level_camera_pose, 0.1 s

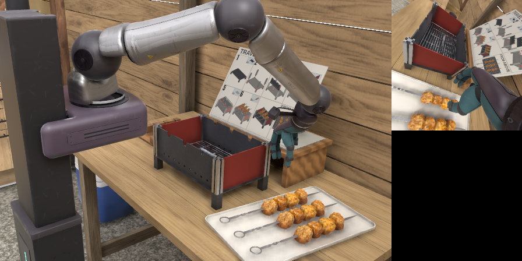R 264 517 1097, 1 100 -5, -30 5 95, 49, tips 15 15 124, 23 79 125, 6 79 125, -10 40 66, -21 39 59. Base. Camera 686, 1 37 93, 100 -2 0
R566629524501600495470505595049t500500500i500500500m500500500r500500500l500500500 B500500500

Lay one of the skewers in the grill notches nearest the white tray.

R570642524501600499455501589050t500499500l500500499
